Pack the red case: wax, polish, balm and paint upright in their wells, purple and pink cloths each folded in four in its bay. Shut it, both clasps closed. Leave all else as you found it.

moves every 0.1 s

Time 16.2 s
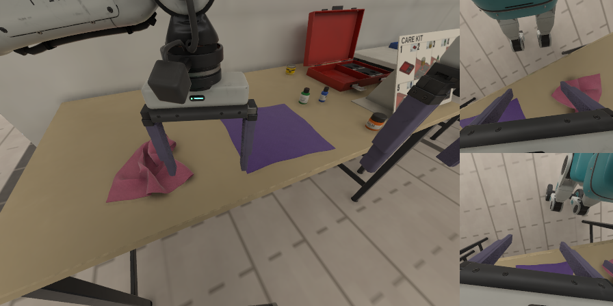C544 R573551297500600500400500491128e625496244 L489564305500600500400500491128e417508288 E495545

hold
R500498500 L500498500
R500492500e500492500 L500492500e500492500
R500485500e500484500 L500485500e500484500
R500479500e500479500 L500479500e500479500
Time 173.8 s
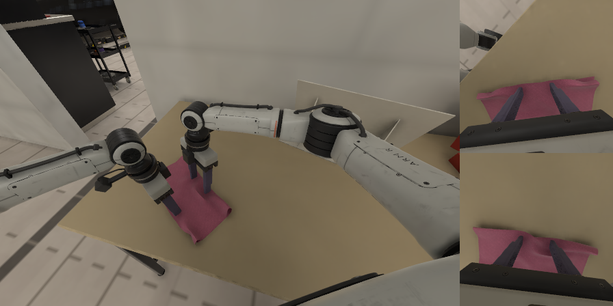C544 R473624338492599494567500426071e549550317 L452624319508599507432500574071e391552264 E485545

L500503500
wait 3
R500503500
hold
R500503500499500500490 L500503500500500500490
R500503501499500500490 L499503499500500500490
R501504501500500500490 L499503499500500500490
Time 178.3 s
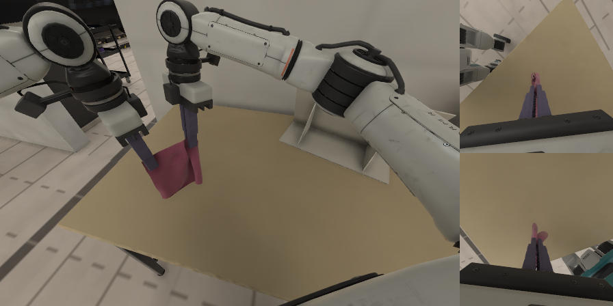C544 R473577338493599493567500426003e547527317 L452577319507599507433500574005e392530267 E485545

hold
hold
hold
hold
hold
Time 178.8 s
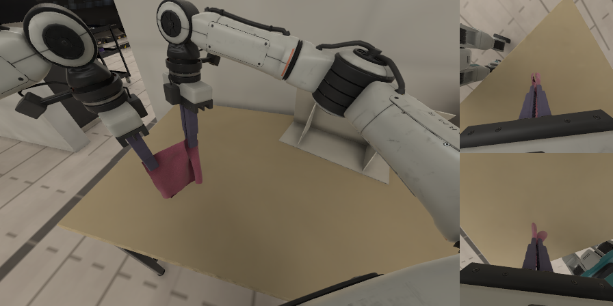C544 R473577338492599493567500426003e547527317 L452577319507599507433500574005e392530267 E485545

hold
hold
hold
hold
hold
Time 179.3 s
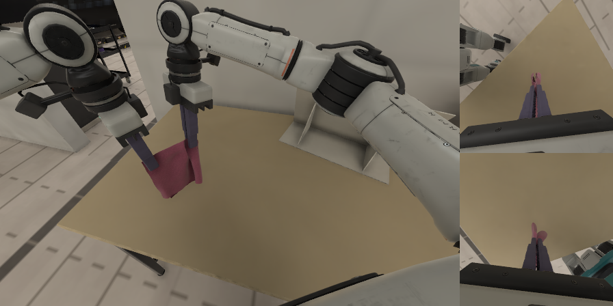C544 R473577338492599493567500426003e547527317 L452577319507599507433500574005e392530267 E485545

hold
hold
R506500502503502502500 L505500504502502501500
R514500505506505503500 L511501509506505503500
R526499509510510506500 L519501517511510506500
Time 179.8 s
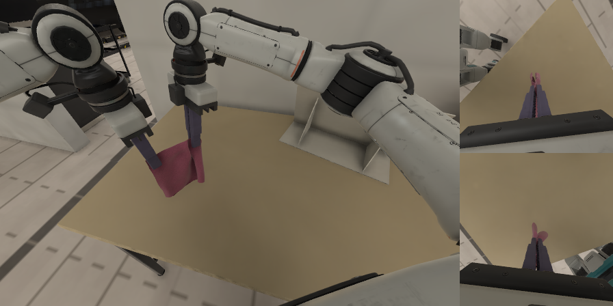C544 R476577339490599498564505423003e553527318 L455578321506599511436495576005e394530269 E485545

R534499512514514508500e559499499 L525501524515514508500
R539500513516517509500e563501494 L531500527517517509500
R541500513517518509500 L532500529518518510500
R539500512517517509500 L531499529518517509500e521493512
R535501511515515508500 L529499526516515508500
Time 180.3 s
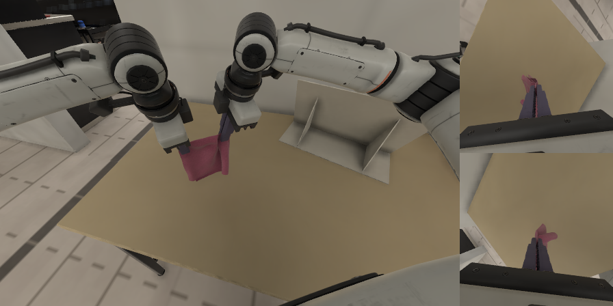C544 R497577346478591534534540415003e585529314 L471578335497591541465461585005e405527276 E485545

R525501507511511506500 L522499519512512506500
R515501504507507503500 L514499512508508504500
R507501502504504501500 L505499506
hold
L500500500
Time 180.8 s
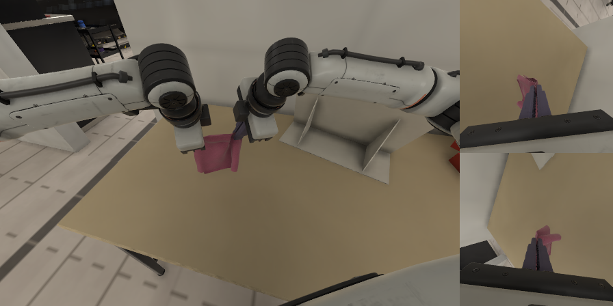C544 R505578348477585548521553417003e595531310 L478577342497585553479448583005e410526279 E485545

hold
hold
hold
hold
hold
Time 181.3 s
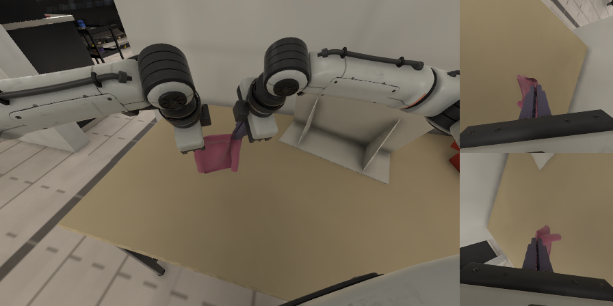C544 R505578348477585548521552417003e594531310 L478578341497585553479448583005e410527279 E485545

hold
B499500502
B497500507
R500499500 B493500516
B490500525
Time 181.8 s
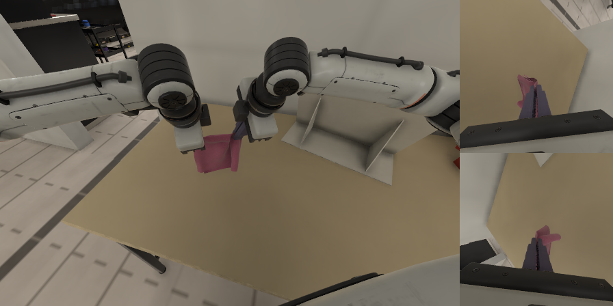C544 R505578348477585548521552417003e594531310 L478578341497585552479448583005e410526278 E485545

R499499500 L499499499 B486500534
R499500500 B483499542
B479499549
L500500500 B477499556
B474498562
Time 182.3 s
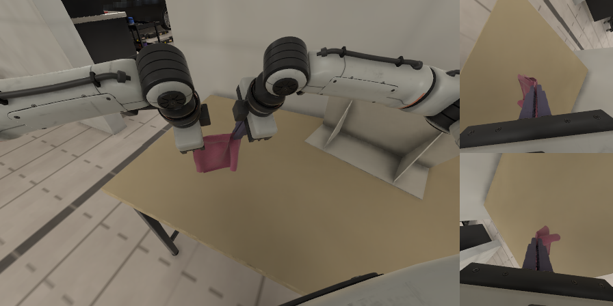C544 R505578348477585548521552417003e594531310 L477578341497585553479448583005e410527279 E485545

R499500500 L499500500 B472498567
B470498571
R499499499 B469498575
B468498578
L500500499 B468498579
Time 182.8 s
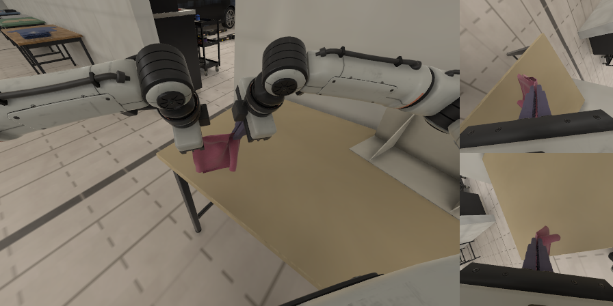C544 R504578348478585548521552417003e594531311 L477578342497585553479448583005e410527278 E485545

B467497580
L500500500 B467497579
B468498578
R500500500500499501500 B469498575
B471498572
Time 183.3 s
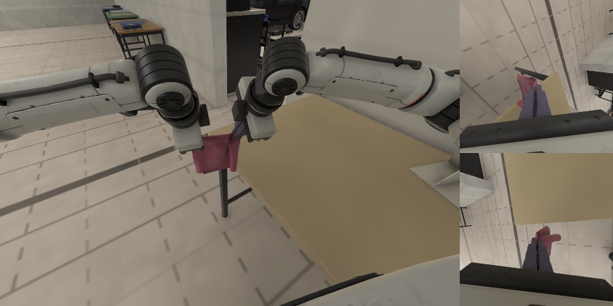C544 R504578348477585548521552417003e594531311 L477578341497585553479448583005e410527278 E485545

R501500500 B472498567
B474498562
R501500500 B477499556
B480499549
L501500501 B483499541
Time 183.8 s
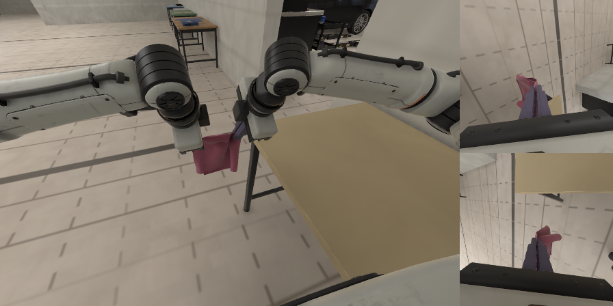C544 R504577348477585548521552417003e593532311 L477578341497585553479448583005e409527276 E485545

B486500534
R501500500 B490500526
B493500517
R502501501 L501501501 B497500508
B497500501
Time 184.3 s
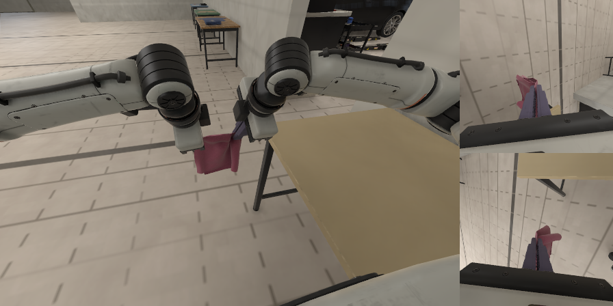C544 R505578348477585548521552417003e595532310 L478577342497585553479448583005e410527279 E485545

B493500499
B485500500
B477500500
B470500500
R500499499 B464500500
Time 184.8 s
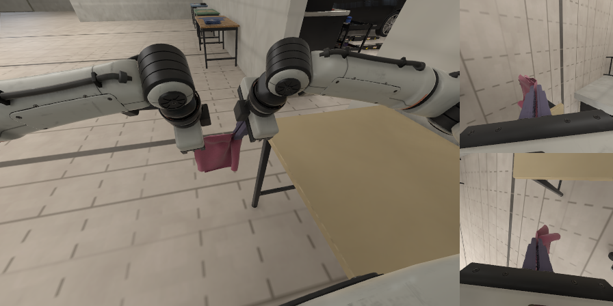C544 R505578348476585548521552417003e595532310 L478578342497585552479448583005e410527279 E485545

B458500500
L500499499501500500500 B453500500
B448500500
B444500500
B440500500
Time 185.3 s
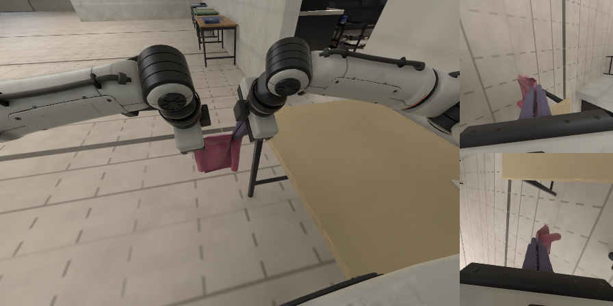C544 R505578348476585548521552417003e595532310 L478578341497585553479448582005e410527279 E485545

B436500499
B433500499
B431500500
R500500500500500499500 B430500500
R500500500 B430500500
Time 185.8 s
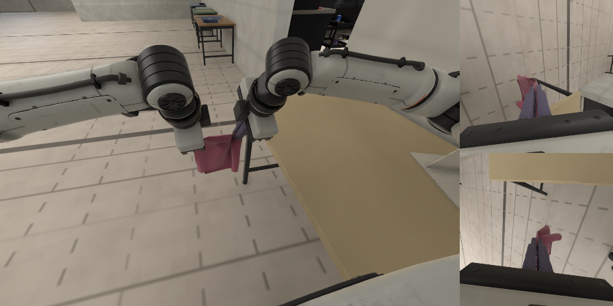C544 R505578348477585548521552417003e595532310 L478578342497585553479448582005e410527279 E485545

B431500500
B432500500
B433500500
B435500500
B438500499
